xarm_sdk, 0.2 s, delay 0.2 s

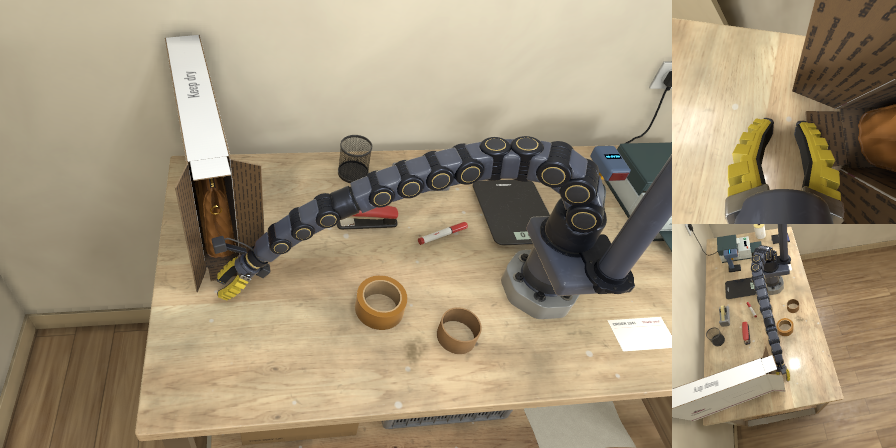R 695 -36 910, 67 7 -74, 5 -100 -4, 26. Camera 604 670 1878, -12 -66 -74, -99 11 7
arm.set_servo_cartesian([695.1, -36.2, 910.0, -176.8, -42.0, 1.0])
arm.set_gripper_position(252)

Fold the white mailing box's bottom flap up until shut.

arm.set_servo_cartesian([696.6, -42.6, 919.7, -176.9, -42.1, 1.0])
arm.set_gripper_position(241)
